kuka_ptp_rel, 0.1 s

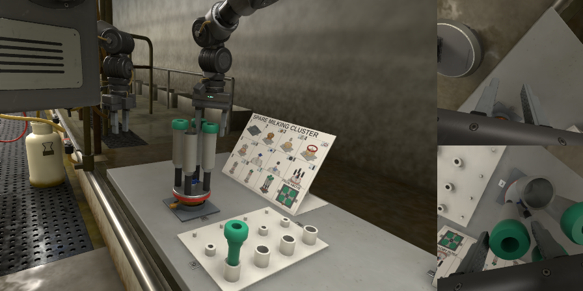R joints 102 4 -119 81 -63 15 -34, 570 -71 260, 1 1 -100, -37 93 1, 64. L joints 96 34 -115 105 -67 -1 75, 500 260 214, 0 0 -100, 99 11 0, 35. Torso joints 895. Base. Camera -111 -530 460, 81 51 -29, 55 -83 7

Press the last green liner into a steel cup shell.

R: PTP_REL {A1 1.54, A2 -0.09, A3 -0.54, A4 0.64, A5 0.41, A6 1.27, A7 0.65}
L: PTP_REL {A1 -0.10, A2 0.01, A3 -0.03, A4 0.00, A5 0.07, A6 -0.11, A7 -0.01}
SET_torso({t1 1.0})
